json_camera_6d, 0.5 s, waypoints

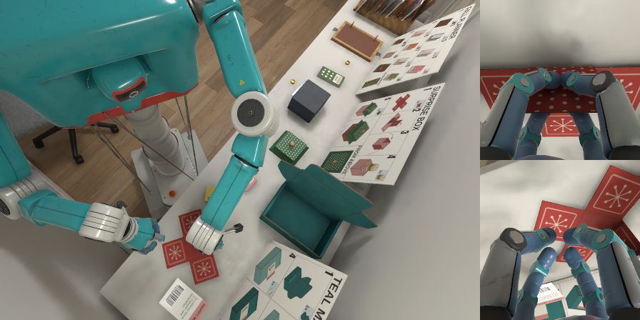R -244 224 706, 22 43 88, 97 3 -25, 15, tips 0 -14 123, 13 0 123, 0 14 123, -14 0 123. L -95 247 764, -7 35 93, 88 46 -11, 4, tips 0 10 122, 9 0 122, 0 -8 122, -8 0 122. Base. Camera 856, 8 -35 -93
{"right": {"position": [-0.244, 0.224, 0.706], "rotation": [0.138, -0.901, 0.411, 0.967, 0.033, -0.254], "gripper": 0.015, "thumb": [0.000, -0.014, 0.123], "index": [0.013, 0.000, 0.123], "middle": [0.000, 0.014, 0.123], "ring": [-0.014, 0.000, 0.123]}, "left": {"position": [-0.095, 0.247, 0.764], "rotation": [0.470, -0.812, 0.346, 0.879, 0.464, -0.106], "gripper": 0.004, "thumb": [0.000, 0.010, 0.122], "index": [0.009, 0.000, 0.122], "middle": [0.000, -0.008, 0.122], "ring": [-0.008, 0.000, 0.122]}, "base": [0.000, 0.000, 0.000]}

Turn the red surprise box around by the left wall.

{"right": {"position": [-0.244, 0.224, 0.706], "rotation": [0.139, -0.901, 0.411, 0.966, 0.032, -0.255], "gripper": 0.016, "thumb": [0.000, -0.015, 0.123], "index": [0.014, 0.000, 0.123], "middle": [0.000, 0.015, 0.123], "ring": [-0.015, 0.000, 0.123]}, "left": {"position": [-0.104, 0.265, 0.756], "rotation": [0.918, -0.343, 0.200, 0.390, 0.871, -0.298], "gripper": 0.000, "thumb": [0.000, 0.004, 0.120], "index": [0.000, 0.000, 0.118], "middle": [0.000, 0.000, 0.118], "ring": [0.000, 0.000, 0.118]}, "base": [0.000, 0.000, 0.000]}
